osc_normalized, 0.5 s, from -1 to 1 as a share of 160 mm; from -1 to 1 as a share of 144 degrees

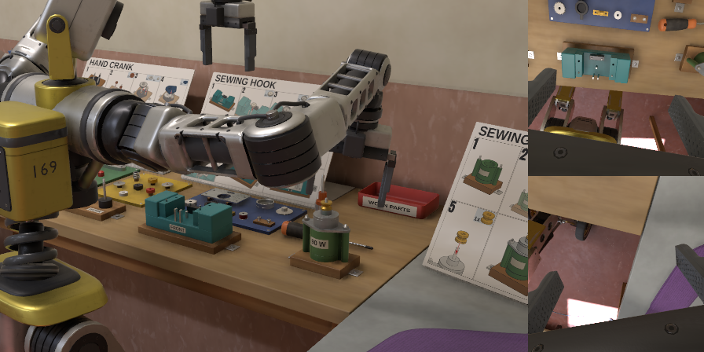R 282 -431 203, -5 12 -99, 52 -84 -13, 110. L 402 -44 367, 0 0 -100, 0 -100 0, 110. Base. Camera -675 -1096 608, 71 63 -31, 66 -75 0

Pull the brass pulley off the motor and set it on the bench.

[0.373, 0.386, -0.177, -0.004, -0.006, 0.004, -1.00, 0.000, 0.000, 0.000, 0.000, 0.000, 0.000, -1.00, 0.000, 0.000, 0.000]
